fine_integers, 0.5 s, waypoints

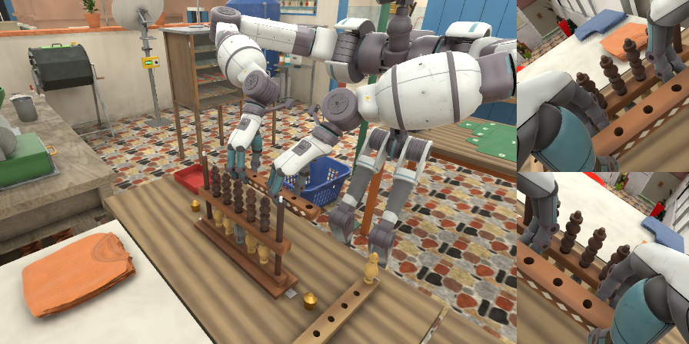R 697 -147 187, -1 9 -100, 100 8 0, 30, tips 22 32 153, 34 85 155, 9 81 154. L 713 12 188, -3 -8 -100, -96 27 1, 30, tips 22 -33 153, 33 -85 155, 9 -81 154. Base. Camera 1247 396 623, -65 -59 -49, -67 74 0
69725,-14685,18728,-20872,-22506,-916,3032,2165,3226,15258,3395,8502,15452,872,8095,15387,71256,1211,18819,18477,-24484,736,3016,2238,-3262,15278,3338,-8523,15467,921,-8113,15388,0,0,0

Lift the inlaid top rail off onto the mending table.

69471,-14594,7386,-20780,-22555,-910,1508,2469,6624,14059,3174,6590,14857,796,6592,14787,71043,1221,7411,18405,-24501,715,1520,2506,-6707,14033,3122,-6586,14877,832,-6619,14789,-4,6,-1
